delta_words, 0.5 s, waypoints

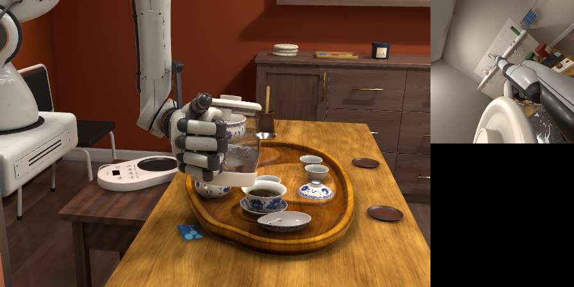R 62 254 859, 92 1 -39, -39 0 -92, 0, tips 93 135 113, 31 59 81, 7 66 83, -18 74 94, -40 64 98. Camera 517, 0 30 95, 100 -1 0

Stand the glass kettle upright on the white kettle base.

R left 32 down 3 away 108 tipaway 9 ccw 5 tipright 1t499500500i501503499m500501498r500501499l500500499
